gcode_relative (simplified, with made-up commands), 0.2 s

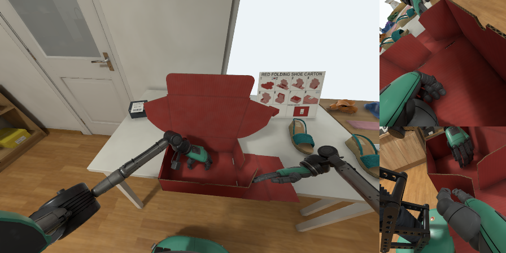R 317 -302 840, -77 23 -60, 39 91 -15, 41, tips 57 91 68, 27 144 97, 5 152 103, -20 146 96, -39 124 84. L 428 11 797, 1 -1 -100, -12 99 -1, 57, tips 16 -9 124, 21 -81 125, 4 -82 125, -13 -83 121, -28 -85 109. Base. Head 7 39. Camera 114 10 1357, 72 10 -68, 12 -99 -1

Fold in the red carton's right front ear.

T1 G91 G1 X14.2 Y36.6 Z6.8 A-0.8 B6.2 C-0.2 S42.6
T1 M100 (thumb) -2.0 -0.9 -0.8
T1 M100 (middle) -0.3 1.0 0.2
T1 M100 (ring) 1.2 0.2 -1.0
T2 G91 G1 X0.0 Y0.0 Z0.0 A0.0 B0.0 C0.0 S54.4
